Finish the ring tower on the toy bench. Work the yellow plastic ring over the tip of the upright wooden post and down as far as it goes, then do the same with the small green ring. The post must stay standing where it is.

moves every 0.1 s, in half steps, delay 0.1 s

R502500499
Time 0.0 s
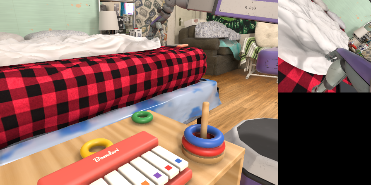C518 R522512554500600500435500576093t515490622i521603619m504605623r487605619l472601598e567465521

R497500482500496500500
R488500453500490500500
R481500421500484500500
R474500398500480500500
R471500391500478500500
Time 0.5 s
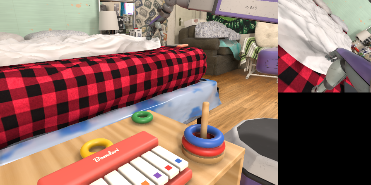C518 R519512543500600500429500571093t515490622i520603619m504605623r487605619l472601598e566466515

R470500389498478501500
R472500388498476501500
R472500388498476501500
R471500386500476500500
R470500389498478501500
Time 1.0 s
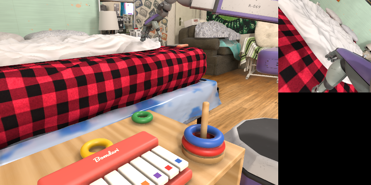C518 R512512515500600500416500555093t515490622i521603619m504605623r487605619l472601598e563466495

R469500387498478501500
R472500388498478501500
R472500388498476501500
R471500386498476501500
R470500389498476501500
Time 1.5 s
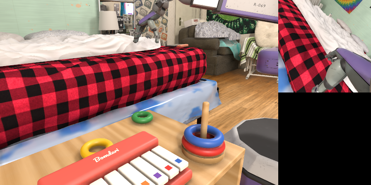C518 R504512487500600500407500537093t515490622i521603619m504605623r487605619l472601598e558466476

R470500389500478500500
R470500389500478500500
R471500386498478501500
R471500386498476501500
R472500388498476501500
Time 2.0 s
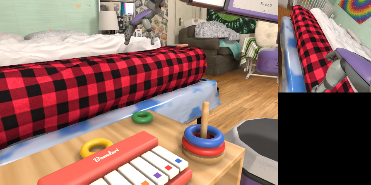C518 R496512458500600501402500519093t515490622i521603619m504605623r487605619l472601598e551466457

R472502388498476501500
R471504391498478501500
R470504389498478501500
R472506388498478501500
R472508390498482501500
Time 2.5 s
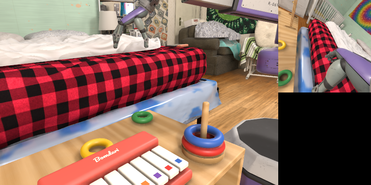C518 R488513430500600500400500498093t515490622i521603619m504605623r487605619l472601598e543466438

R472508388498486501500
R470510389
R470512389
R472516390
R472520390
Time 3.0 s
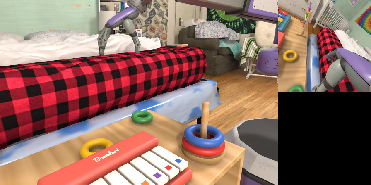C518 R480516402500600500400500490093t515490622i521603619m504605623r487605619l472601598e534468416

R472524390
R471528393
R472538394
R474548398
R479564409
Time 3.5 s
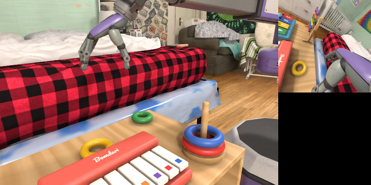C518 R473523375500600500400500490093t515490622i521603619m504605623r487605619l472601598e526474392

R485582428
R489598455
R496610480
R501612497
R503608501
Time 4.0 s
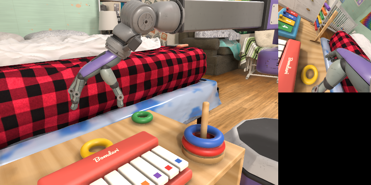C518 R470547362500600500400500490093t515490622i521603619m504605623r487605619l472601598e521492378

R502590499
R502568499
R503540501
R503518501
hold
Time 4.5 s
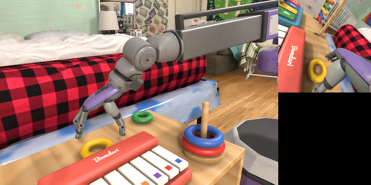C518 R470565362500600500400500490093t515490622i521603619m504605623r487605619l472601598e521510379

hold
hold
hold
hold
R502498499
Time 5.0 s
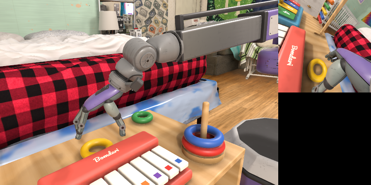C518 R470565362500600500400500490093t515490622i521603619m504605623r487605619l472601598e521511379

hold
hold
R502500499500498500500
R496506495501486502500
R490512491501474502500
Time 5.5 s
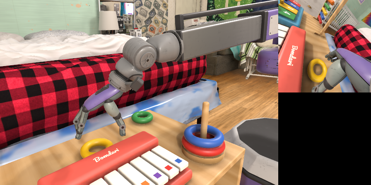C518 R470564362500600500401500489093t515490622i521603619m504605623r487605619l472601598e521511379

R486518488500468500500
R489520489500470500500
R495528493500476500500
R499536498500484500500
R500534500
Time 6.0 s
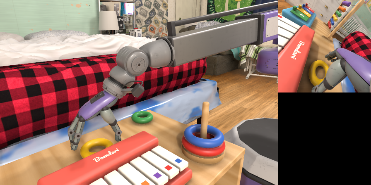C518 R467570360500600500406500466093t515490622i521603619m504605623r487605619l472601598e516515382

R502528499
R502516499
hold
hold
hold
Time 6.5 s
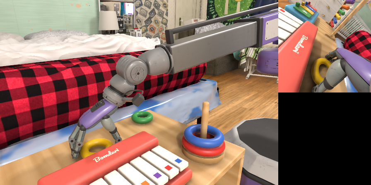C518 R467575360500600500407500464093t515490622i521603619m504605623r487605619l472601598e515520383

Rt500503500i500497501m500497500r500497500l500498501
Rt500505500i500496501m500495500r500495500l500497502
Ri500496501m500495500
Rt500505500m500495500r500496500
Rt500504500m500495500r500496500l500497501
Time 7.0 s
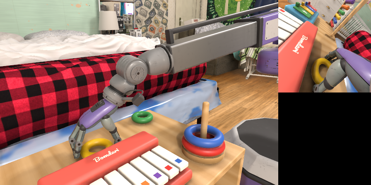C518 R467575360500600500407500464090t515495622i521599620m504600623r488601620l472599600e515520383

Rt500505500m500495500r500495500l500497502
Rt500500499i500499501m500499500r500496500
Rt500499500i500496501r500496500l500501500
Rt500499500i500501500r500496500l500499501
Ri500499500r500496500l501497502
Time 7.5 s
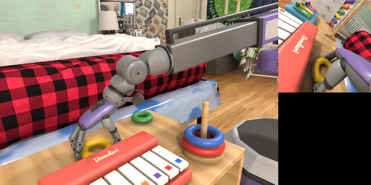C518 R467575360500600500407500464086t515496622i521597621m504598623r488594620l472596601e515520383

Rr500496500
Rr500496500l500496502
Rr500501500l500496502
Ri500497501l500496502
Ri500494502l500496501
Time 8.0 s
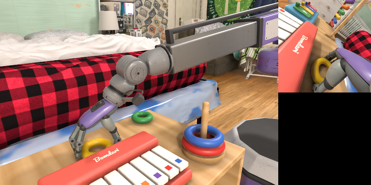C518 R467575360500600500407500464086t516496622i521597621m504598623r487592619l472590604e515520383

Ri500491502l500496501
Rt500503500i500491501l500499500
Rt500509501i500490501m500498500r500499500
Rt500516501i500489501m500496500
Rt500518501i499488501
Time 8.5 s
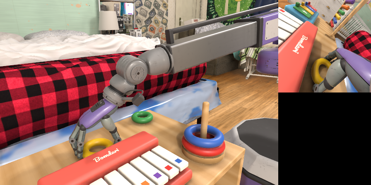C518 R467575360500600500407500464083t515496622i521592622m504597623r488592620l472587605e515520383

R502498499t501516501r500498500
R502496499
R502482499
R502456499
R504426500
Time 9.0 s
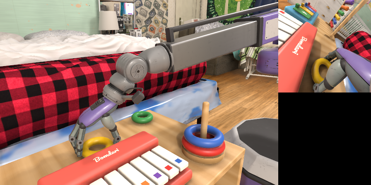C518 R467572360500600500407500464082t515497622i521592622m504596623r487591619l472587604e516518383

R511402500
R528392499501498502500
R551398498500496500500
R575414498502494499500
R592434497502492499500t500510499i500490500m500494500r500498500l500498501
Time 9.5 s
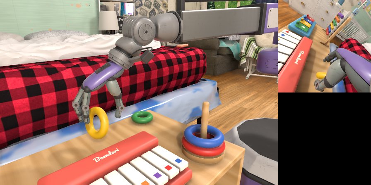C518 R474549360500600500407500463064t516509623i521582623m504594623r488590619l472587604e521499383

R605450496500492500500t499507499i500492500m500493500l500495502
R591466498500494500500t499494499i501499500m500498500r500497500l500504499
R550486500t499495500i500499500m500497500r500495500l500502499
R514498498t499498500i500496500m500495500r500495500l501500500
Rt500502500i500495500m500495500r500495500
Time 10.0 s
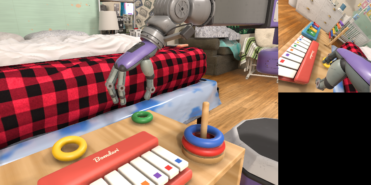C518 R493539359499600501409499458057t515510622i521576623m504588623r488586619l472588605e541489385

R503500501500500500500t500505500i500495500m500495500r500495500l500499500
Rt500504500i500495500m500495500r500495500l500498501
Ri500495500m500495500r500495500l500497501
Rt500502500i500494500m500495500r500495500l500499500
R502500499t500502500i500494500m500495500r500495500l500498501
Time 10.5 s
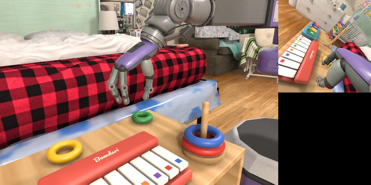C518 R493539360499600501409500458043t515516622i521567623m504580623r488579620l472584606e541489385

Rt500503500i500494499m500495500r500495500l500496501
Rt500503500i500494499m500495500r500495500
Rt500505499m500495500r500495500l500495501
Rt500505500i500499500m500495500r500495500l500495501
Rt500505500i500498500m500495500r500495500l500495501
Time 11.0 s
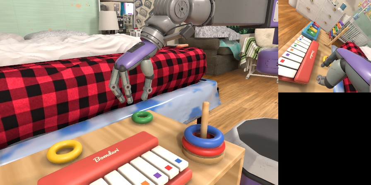C518 R493539360499600501409500458030t515521622i521559622m504572623r488571620l472579607e541489385

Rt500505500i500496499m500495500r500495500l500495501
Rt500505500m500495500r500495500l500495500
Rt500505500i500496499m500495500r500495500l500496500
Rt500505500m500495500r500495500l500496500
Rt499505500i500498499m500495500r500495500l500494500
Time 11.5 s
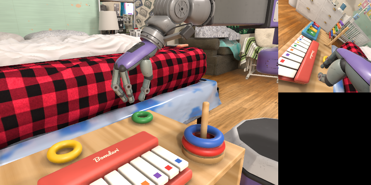C518 R493539360499600501409500458017t516528622i521555621m504565623r488563620l472571608e541489385

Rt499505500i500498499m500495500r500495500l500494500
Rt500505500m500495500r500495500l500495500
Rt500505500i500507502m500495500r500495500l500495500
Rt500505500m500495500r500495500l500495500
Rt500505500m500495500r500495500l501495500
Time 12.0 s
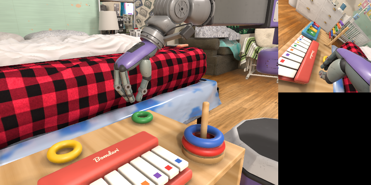C518 R493539360499600501409500458006t515535622i521556621m504557623r488555620l472563608e541489385

Rt500505500i500501500m500495500r500497500l501495500
Rt500505500i500497499l500495499
R491504499t500496500i500501500m500507500r500511501l500504500
R471510504499500503500t500491500i500506501m500512500r500510500l500507500
R452516505t500487500i500510502m500512500r500512500l500509501
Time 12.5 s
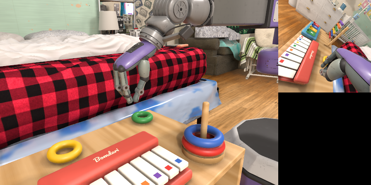C518 R491539360499600501409500458003t515539622i521558622m504556623r488557620l472559607e540489385

R444522507499502503500t500488500i500511501m500513500r500512499l499512500
R442526507499502503500t500488500i500511501m500512500r500512499l500513500
R443528509t500488500i500511500m500513500r500513500l501511499
R443528509499500503500t500488500i500511500m500512500r500512500l501510498
R444530507497500503500t500488500i500511500m500511500r500512500l501509498
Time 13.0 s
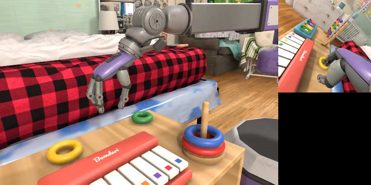C518 R477545361498600500409498459040t515520622i521575623m504576623r488576620l472576607e528494386

R449536507t500488500i500511500m500511500r500511500l500509498
R452540505497502503500t500488500i500511499m500511500r500511500l500509498
R457546505t500489499i500511498m500511499r500511500l500508497
R463552505t500489500i500511498m500511500r500511500l500508497
R474554505501500502500t500489500i500510498m500511500r500511500l500508497
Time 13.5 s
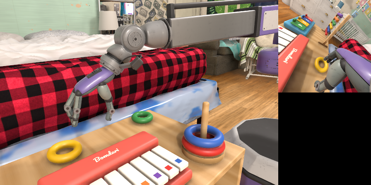C518 R464556363496600498409496460075t515503622i521593622m504593623r487593620l473590604e515503387

R484548503t500489500i500509497m500511500r500507501l499508496
R494538501m500507500l499508496
R499520498r500503500
Rr500503499
R502500499r500503499
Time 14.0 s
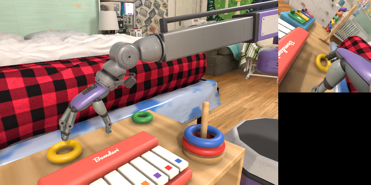C518 R461565363495600498409495460093t515490622i521603619m504605623r487603620l472601599e511512388

hold
R502502499
R502516499
R500534500
R500540500
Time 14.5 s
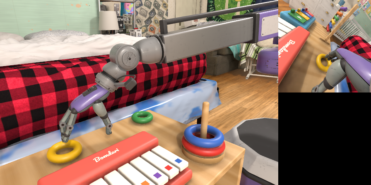C518 R461567363495600498409495460093t515490622i521603619m504605623r487606619l472602598e511513388

R503534501498500501500
R517518504
R532508513
R547500519502500499500
R556498524503500497500
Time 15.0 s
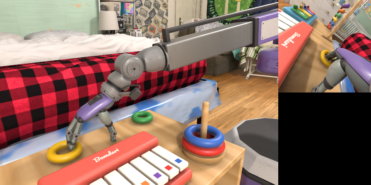C518 R464573365495600497409495460093t515490622i521604619m504605623r487606619l472602598e514519389

R558498523502500495500
R558498523502500495500
R555498522502500495500
R553498521502500495500
R542498517
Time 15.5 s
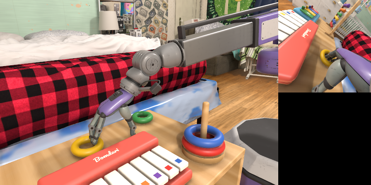C518 R478572371499600499408499460093t515490622i521604619m504605623r487606619l472602598e526517394

R530496513
R509478505
R488460497
R454462483
R425480473
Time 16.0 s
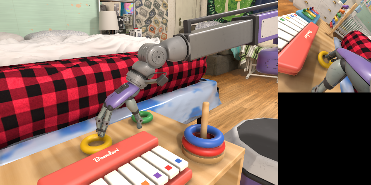C518 R481567373500600499408500460093t515490622i521604619m504605623r487606619l472602598e530513397

R423494472
R439500478
R468500487
hold
hold
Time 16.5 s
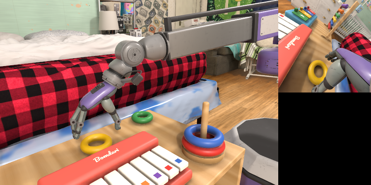C518 R466565368500600500408500460093t515490622i521604619m504605623r487606619l472602598e515511391

hold
hold
R496522495
R490544491503500501500
R491552493
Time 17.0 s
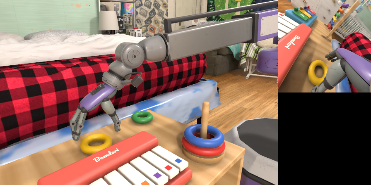C518 R466568367500600500408500460093t515490622i521604619m504605623r487606619l472602598e515512391

R498540496
R502522499
hold
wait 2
Rt500504500i500497501m500497500r500496500l500498501
Rt500505500i500496502m500495500r500495500l500497502
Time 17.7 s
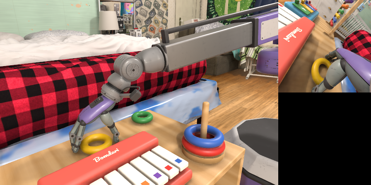C518 R465575367500600501408500460093t515490622i521604619m504605623r487606619l472602598e513520389

Rt500505500
Rt500505500i500496501m500496500r500496500
Rt500505500i500496501m500496500r500495500l500497501
Rt500505500m500496500l500497502
Rt500499500i500502500m500496500r500496500
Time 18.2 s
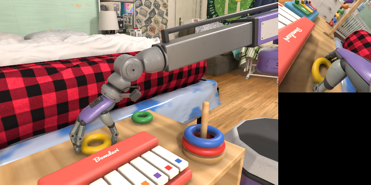C518 R465575366500600501408500460086t515497622i521598621m504599623r487598620l472598600e513519389

Rt500502500i500503499m500500499r500498500
Rt500508501i500499500m500499500l500499501
Rt500515501i500496501m500498500
R502498499t500514501i500495502m500495501
R502496499i500494502m500493501
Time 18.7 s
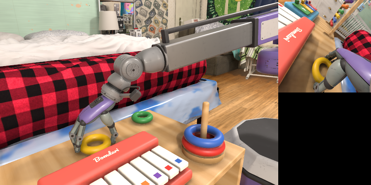C518 R465575366500600501408500460084t515500622i521599620m504599622r488595620l472595602e513520389

R502486499m500492501l501499500
R502476499t500512500r500499500
R502468499
R502468499
R502474499
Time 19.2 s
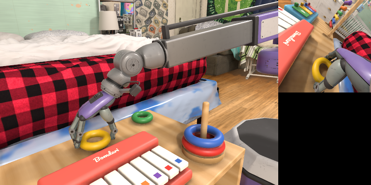C518 R465571366500600501408500460083t515500622i521598621m504598623r488594620l472594602e513516389

R502486499
hold
hold
R502472499
R506442499
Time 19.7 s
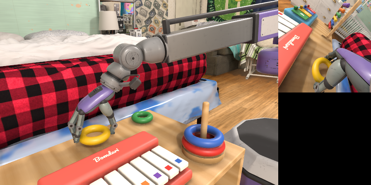C518 R465567366500600501408500460083t515500622i521598621m504598623r488594620l472594602e514513389

R523416497
R541410495
R564414492500498500500
R579428492500496500500
R594444490500494500500
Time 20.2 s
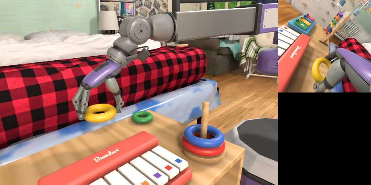C518 R472549366500600500409500459083t515500622i521598621m504598623r488594620l472594602e521497389

R602456489500494500500
R606468487499494498500
R608476489499494498500
R610482488499494498500
R610486488500494500500
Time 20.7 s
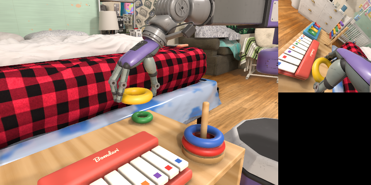C518 R497538363500600500411499455083t515500622i521598621m504598623r488594620l472594602e545488389

R612490487500494500500
R612494487
R608496489499496498500
R599498488499494498500
R583500491
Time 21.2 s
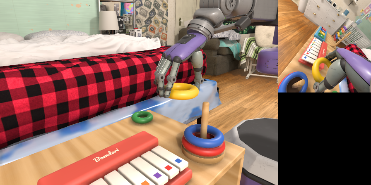C518 R525535360499600499413499451083t515500622i521598621m504598623r488594620l472594602e570486390

R560502494
R533502495501498497500t499513500m501494500
hold
R502500499
hold
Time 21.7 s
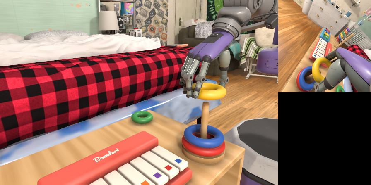C518 R538535359500600500414500449083t515500622i521598621m504598623r488594620l472594602e581486390

hold
R504518500
R506536499501500502500
R506556499
R504564500
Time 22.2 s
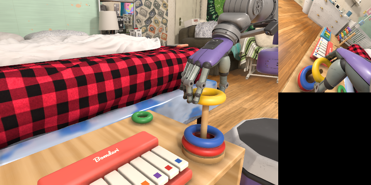C518 R538540359500600500414500449083t514500622i521598621m504598623r488594620l472594602e582489390

R504572500
R502572499
R502564499t501513500i500496501
R502552499
R502536499
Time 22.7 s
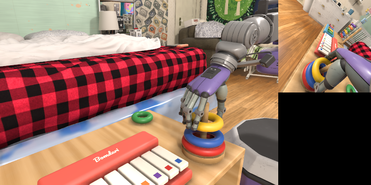C518 R538557359500600500414500449083t515500622i521598621m504598623r488594620l472594602e582503390

R502526499
hold
R502504499
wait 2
Rt500507500i500498500m500497500
Rt500501500i500501500m500501500
Rt500499500r500501500
Rl500501500
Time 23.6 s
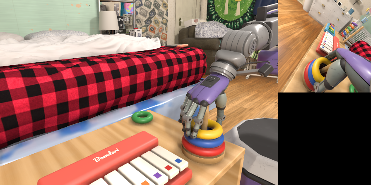C518 R538561359500600500414499449084t515500622i521599621m505599623r487594620l472594602e582507390

Rt500499500i500501500m500501500r500502500
Rt500498500r500502500l500502499
Rt500494500i500504498m500505500r500505500l500502499
Rt500491500m500505500r500509500l500504498
Rt500493500l500504498
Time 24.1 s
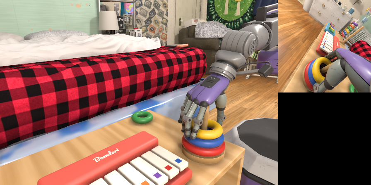C518 R538561359500600500414500449089t515497622i521601620m505601623r487597620l472596601e582507390

Rl500504498
hold
Rr500501500l500502499
R502486499
R502458499
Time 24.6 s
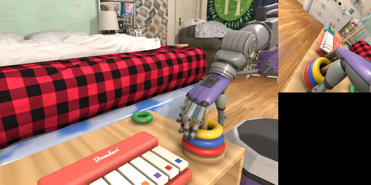C518 R538561359500600500414500449093t515490622i521604619m504605623r487606620l472601599e582507390

R502426499
R503404501
R491404515
R471414539500498500500
R451438562500496500500
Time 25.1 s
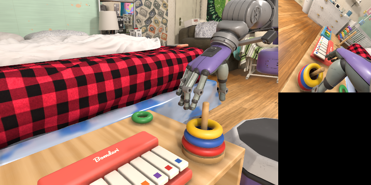C518 R537541361500600500414500449093t515490622i521604619m504605623r487606620l472601599e582492391

R439462576500494500500
R433482583500492500500
R431494588501492502500
R431504588501492502500
R432512586500492500500
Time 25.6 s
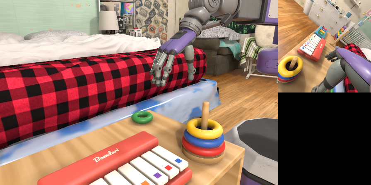C518 R520534381500600500417499444093t515490622i521604619m504605623r487606620l472601599e568484407

R432522586502492499500
R435536582503492501500
R443554575501492502500
R450570565500492500500
R460582550500492500500
